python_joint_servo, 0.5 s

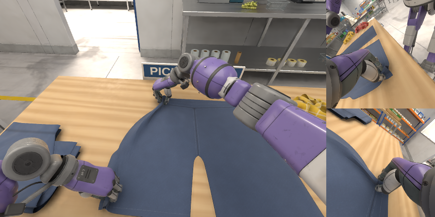R joints 89 28 -55 46 86 -61 -52, 662 -188 817, 0 0 -100, 57 82 0, 6, tips 15 29 125, 22 50 125, 4 51 126, -13 49 121. L joints 64 47 -55 118 85 -74 -55, 343 80 816, 0 -1 -100, 34 94 -1, 8, tips 15 -37 125, 21 -63 125, 4 -58 126, -12 -51 122. Torso joints 408. Base. Head -19 45. Camera 170 -26 1290, 67 -23 -71, -33 -95 0
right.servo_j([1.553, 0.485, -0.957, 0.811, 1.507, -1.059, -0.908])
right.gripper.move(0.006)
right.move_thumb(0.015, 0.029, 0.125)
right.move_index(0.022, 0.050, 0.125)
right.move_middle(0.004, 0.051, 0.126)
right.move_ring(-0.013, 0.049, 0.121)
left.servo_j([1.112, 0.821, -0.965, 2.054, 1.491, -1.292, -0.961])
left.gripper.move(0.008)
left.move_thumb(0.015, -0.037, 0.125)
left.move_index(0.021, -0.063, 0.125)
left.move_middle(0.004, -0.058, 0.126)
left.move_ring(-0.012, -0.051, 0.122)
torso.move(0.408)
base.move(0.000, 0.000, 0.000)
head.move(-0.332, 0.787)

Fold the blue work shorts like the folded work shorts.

right.servo_j([1.547, 0.486, -0.953, 0.804, 1.510, -1.057, -0.920])
right.gripper.move(0.000)
right.move_thumb(0.020, 0.073, 0.104)
right.move_index(0.018, 0.026, 0.113)
right.move_middle(0.005, 0.040, 0.119)
right.move_ring(-0.012, 0.047, 0.121)
left.servo_j([1.110, 0.815, -0.970, 2.050, 1.483, -1.292, -0.959])
left.gripper.move(0.000)
left.move_thumb(0.019, -0.070, 0.109)
left.move_index(0.020, -0.046, 0.119)
left.move_middle(0.005, -0.049, 0.121)
left.move_ring(-0.013, -0.055, 0.121)
